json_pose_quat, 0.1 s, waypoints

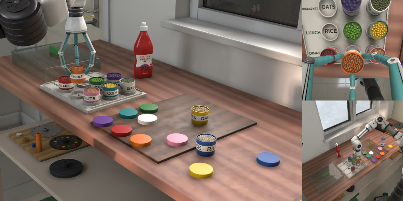R 535 -218 1048, 0 0 -100, -97 -26 0, 53, tips 0 -33 199, 28 17 200, -29 16 199. Base. Camera -1113 -612 1603, 93 7 -37, 8 -100 2
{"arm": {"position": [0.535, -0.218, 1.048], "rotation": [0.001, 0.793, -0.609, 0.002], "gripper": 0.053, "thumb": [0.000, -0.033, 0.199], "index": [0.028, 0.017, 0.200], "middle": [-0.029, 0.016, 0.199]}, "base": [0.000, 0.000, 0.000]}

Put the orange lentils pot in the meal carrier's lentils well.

{"arm": {"position": [0.535, -0.220, 1.021], "gripper": 0.040, "thumb": [0.000, -0.023, 0.197], "index": [0.015, 0.009, 0.196], "middle": [-0.016, 0.010, 0.197]}}
